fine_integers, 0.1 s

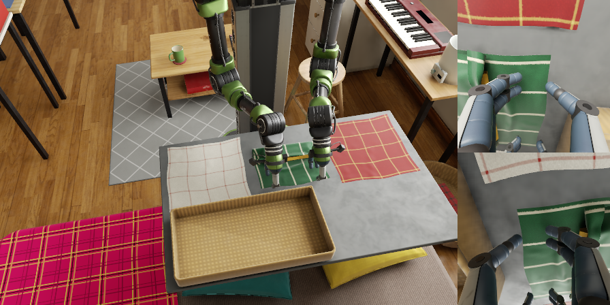R 541 -89 25, -3 0 -100, -100 1 3, 37, tips 0 -28 145, 12 27 146, -12 27 147. L 540 79 25, -3 1 -100, 100 -1 -3, 38, tips 0 28 146, 12 -27 147, -12 -27 147. Base. Camera 1273 -304 1115, -63 5 -78, 15 99 -5
54150,-8894,2466,21964,-22157,-353,3743,0,-2770,14533,1152,2679,14642,-1151,2686,14662,54007,7901,2529,-22128,-21907,292,3754,0,2777,14551,1152,-2688,14667,-1151,-2685,14686,0,0,0

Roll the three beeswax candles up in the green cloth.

54106,-8724,1328,21983,-22167,-328,3333,0,-2370,14533,1151,2279,14642,-1151,2287,14662,53965,7623,1391,-22150,-21919,286,3314,0,2377,14551,1151,-2288,14667,-1151,-2185,14686,7,-11,-2
